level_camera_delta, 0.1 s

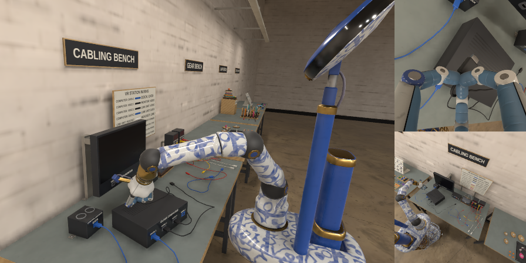R -208 492 825, -32 84 44, 45 -28 85, 0, tips 0 -8 134, 5 3 131, -6 7 135. Base. Camera 702, 1 24 97, 100 -6 0

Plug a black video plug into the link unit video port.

R500500501500500500526t500524478i475485471m528481464 B500532500
